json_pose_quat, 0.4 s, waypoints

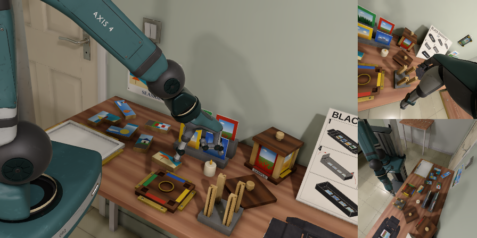R 365 236 222, -1 1 -100, 82 57 0, 72, tips 15 -12 123, 16 105 124, 6 44 74. Base. Camera 419 -416 664, -15 87 -48, 97 23 11
{"arm": {"position": [0.365, 0.236, 0.222], "rotation": [0.005, -0.464, -0.886, -0.002], "gripper": 0.072, "thumb": [0.015, -0.012, 0.123], "index": [0.016, 0.105, 0.124], "middle": [0.006, 0.044, 0.074]}, "base": [0.000, 0.000, 0.000]}

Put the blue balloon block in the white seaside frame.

{"arm": {"rotation": [0.004, -0.464, -0.886, -0.002], "index": [0.016, 0.106, 0.124]}, "base": [-0.115, 0.005, -0.082]}
